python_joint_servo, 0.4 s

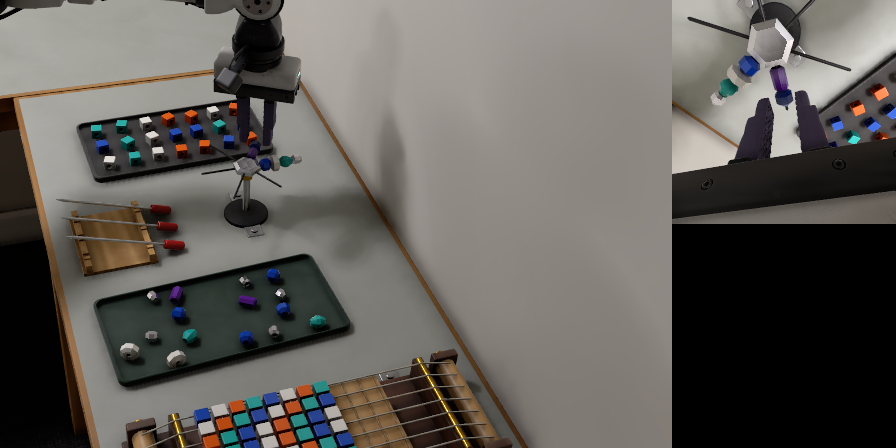R joints -48 92 91 80 88 90 98, 832 85 107, 0 0 -100, -77 64 0, 23. Torso joints 641. Base. Camera 279 -969 930, 43 64 -64, 86 -50 7
arm.servo_j([-0.839, 1.597, 1.580, 1.390, 1.541, 1.565, 1.718])
arm.gripper.move(0.023)
torso.move(0.641)
base.move(0.000, 0.000, 0.000)

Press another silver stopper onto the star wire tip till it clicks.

arm.servo_j([-0.811, 1.597, 1.557, 1.515, 1.544, 1.585, 1.514])
arm.gripper.move(0.019)
torso.move(0.647)
